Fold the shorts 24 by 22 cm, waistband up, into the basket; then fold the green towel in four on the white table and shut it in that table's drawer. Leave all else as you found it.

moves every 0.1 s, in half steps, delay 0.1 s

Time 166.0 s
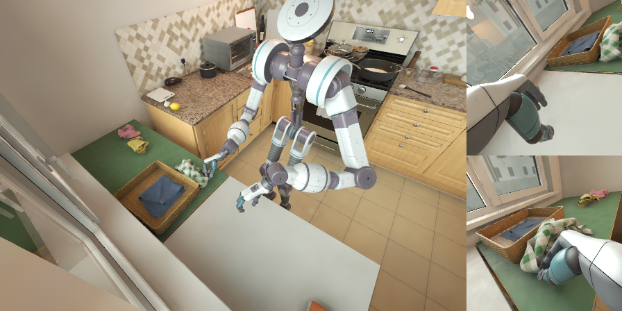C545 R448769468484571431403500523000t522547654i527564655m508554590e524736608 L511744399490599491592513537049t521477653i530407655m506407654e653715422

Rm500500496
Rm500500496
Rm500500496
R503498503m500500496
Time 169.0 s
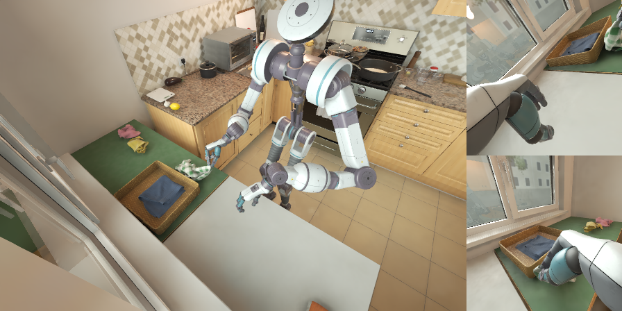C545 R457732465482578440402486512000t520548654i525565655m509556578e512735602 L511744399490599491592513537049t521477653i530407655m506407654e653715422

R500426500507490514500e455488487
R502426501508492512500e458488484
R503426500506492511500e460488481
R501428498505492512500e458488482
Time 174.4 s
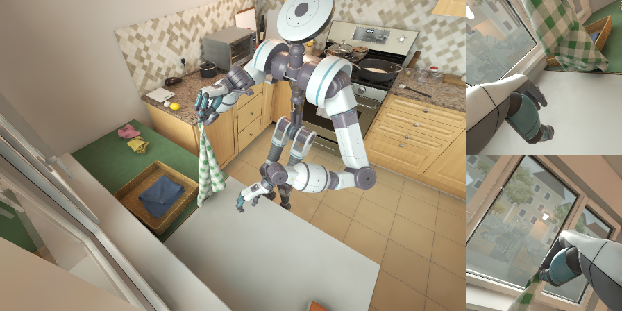C545 R463624428453572449443431455000t518549653i526563655m509556578e453687528 L511744399490599491592513537049t521477653i530407655m506407654e653715421

R505438464503492508500
R505442467503492508500
R503462481
R502484494500498503500
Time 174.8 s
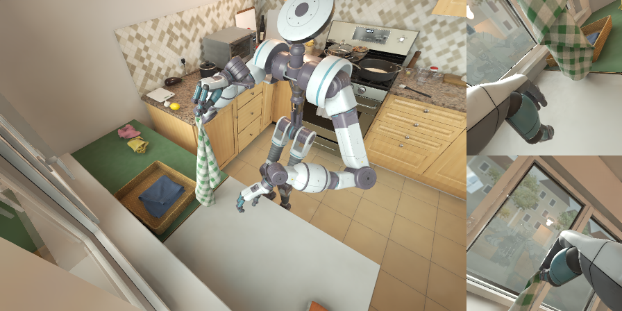C545 R464610420452571449451430449000t518549653i525563655m509556578e451676519 L511744399490599491592513537049t521477653i530407655m506407654e653715422

R500500500
R499500502
hold
hold
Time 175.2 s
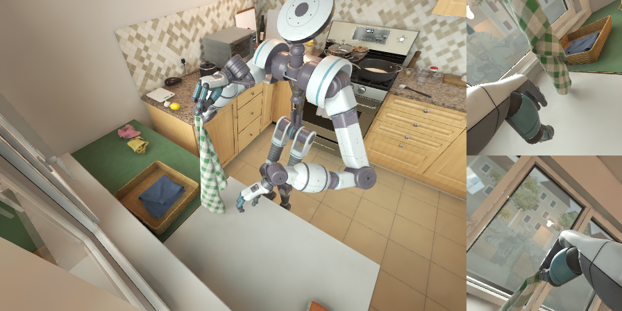C545 R464609420451571449451429449000t518549653i525563655m509556578e451675518 L511744399490599491592513537049t521477653i530407655m506407654e653715422

hold
hold
hold
hold
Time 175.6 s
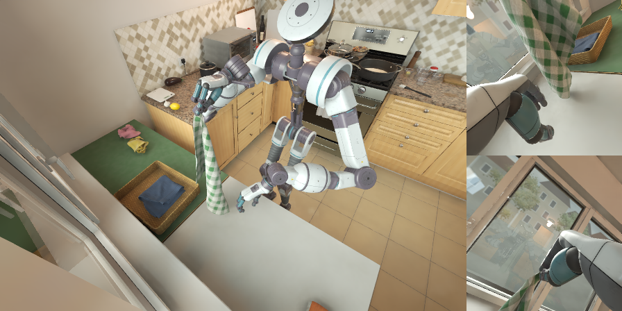C545 R464609420451571449451429449000t518549653i525563655m509556578e451675518 L511744399490599491592513537049t521477653i530407655m506407654e653715422

hold
hold
hold
hold
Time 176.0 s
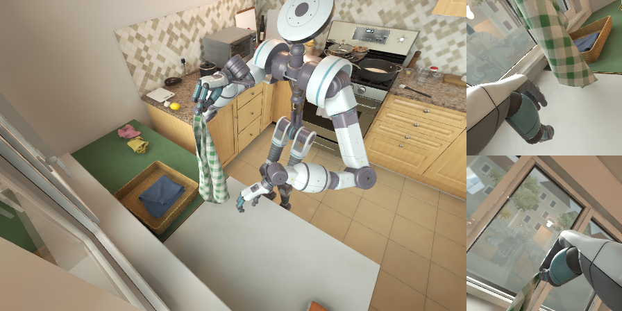C545 R464609420451571449451429449000t518549653i525563655m509556578e451675518 L511744399490599491592513537049t521477653i530407655m506407654e653715422

hold
hold
hold
hold
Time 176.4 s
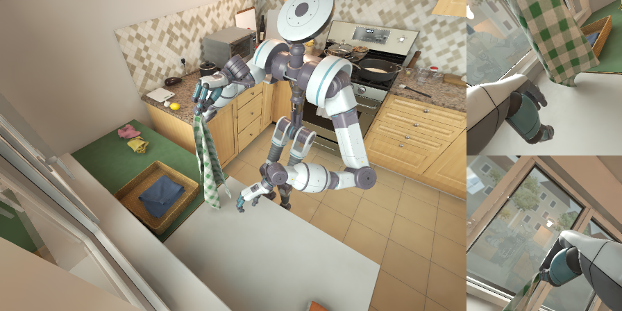C545 R464609420451571449451429449000t518549653i525563655m509556578e451675518 L511744399490599491592513537049t521477653i530407655m506407654e653715422

hold
hold
hold
hold
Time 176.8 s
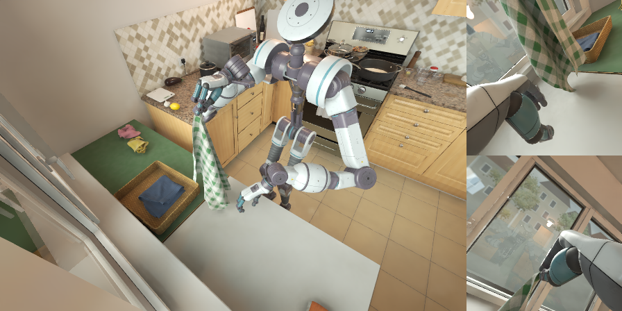C545 R464609420451571449451429449000t518549653i525563655m509556578e451675518 L511744399490599491592513537049t521477653i530407655m506407654e653715422

hold
hold
hold
hold
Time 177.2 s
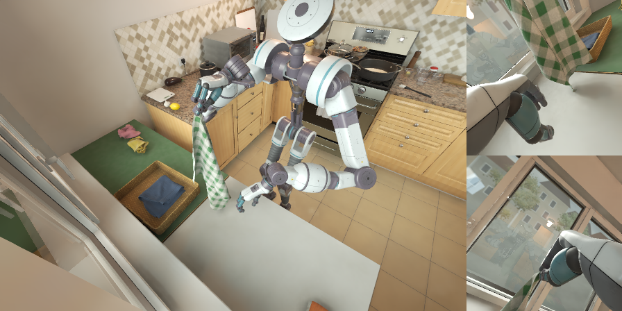C545 R464609420451571449451429449000t518549653i525563655m509556578e451675518 L511744399490599491592513537049t521477653i530407655m506407654e653715422

hold
hold
hold
hold
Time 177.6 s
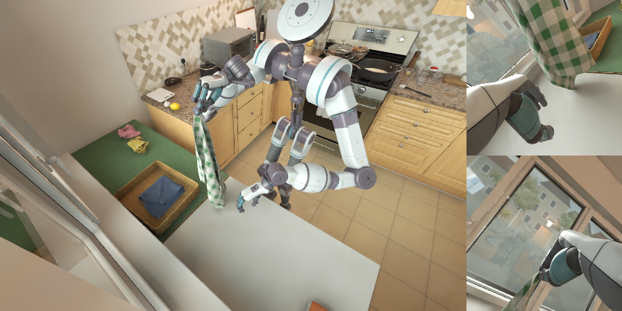C545 R464609420451571449451429449000t518549653i525563655m509556578e451675518 L511744399490599491592513537049t521477653i530407655m506407654e653715422

hold
hold
B498504502
B496510506
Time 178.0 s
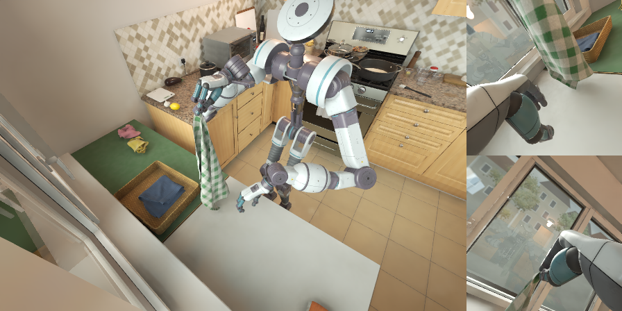C545 R464609420451571449451429449000t518549653i525563655m509556578e451675518 L511744399490599491592513537049t521477653i530407655m506407654e653715422

B493516510
B490521513
B488526515
Rt506523492i504479491 B486530518
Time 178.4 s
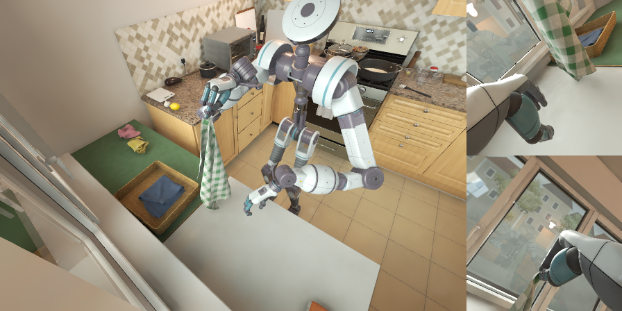C545 R472609414453571447453429447000t518549653i525563655m509556578e457675512 L520744395490599491591513540049t521477653i530407655m506407654e662715421

Rt505516495i502486494m500500499 B485532520
Rt505515495i502486495 B484534521
Rm501500500 B483536522
Rm500500501 B483536522
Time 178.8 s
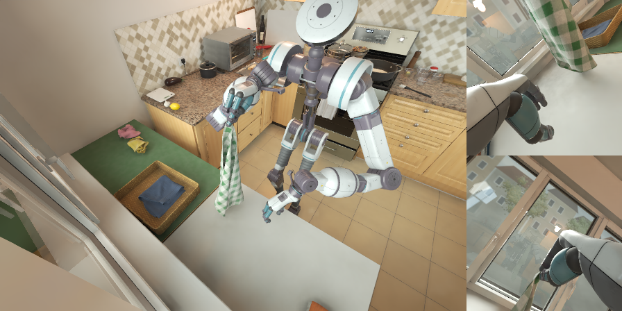C545 R497609400456571444456429444000t517549653i525563655m509556577e473675499 L546744384491599490588513546049t521477653i530407655m506407654e682715419

Rt505517495 B483535521
B484532520
B486529518
B488526516
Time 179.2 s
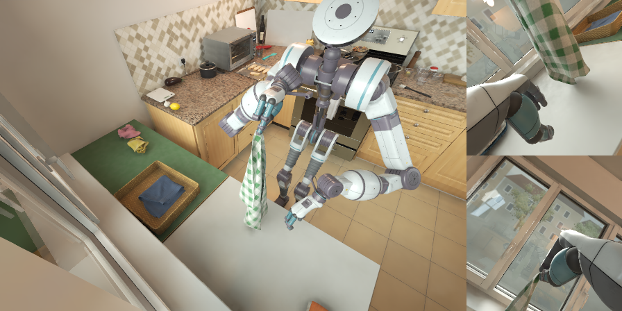C545 R519609390459571442460429442000t517548654i525562654m509556578e491675485 L568744377491599490585513550049t521477653i530407655m506407654e705715420

B490522513
B493516510
B496510506
hold
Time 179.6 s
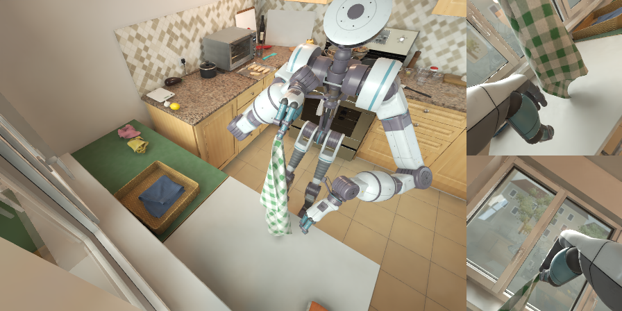C545 R536609382462571440462429440000t517548654i525562654m509556578e502675477 L585744372491599489583513554049t521477653i530407655m506407654e719715420

hold
hold
hold
hold
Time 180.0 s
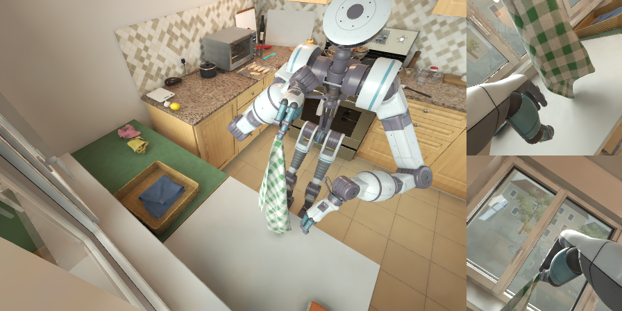C545 R534609383462571440462429440000t517548654i525562654m509556578e503675477 L585744372492599489583513554049t521477653i530407655m506407654e720715421

hold
hold
hold
hold
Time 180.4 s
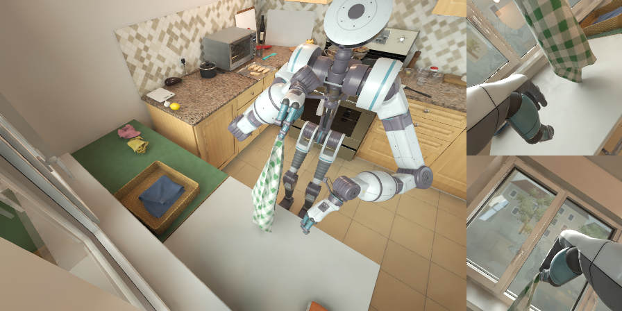C545 R535609382462571440462429440000t517548654i525562654m509556578e503675477 L585744371491599489583513554049t521477653i530407655m506407654e720715420

hold
hold
hold
hold
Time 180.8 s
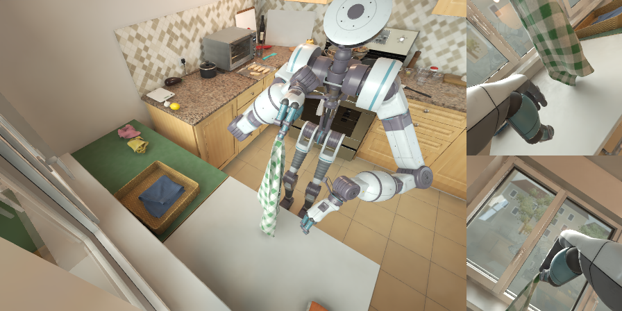C545 R535609382462571440462429440000t517548654i525562654m509556578e503675477 L585744372492599489583513554049t521477653i530407655m506407654e720715420

R500514500
R500530500
R500536500
R500534500
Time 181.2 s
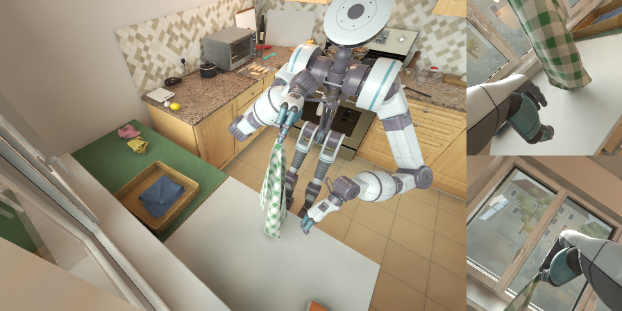C545 R535612382462571440462429440000t517548654i525562654m509556578e504678478 L585744372492599489583513554049t521477653i530407655m506407654e720715421

R501534502
R500536500
R498534501
R500534500e497518522
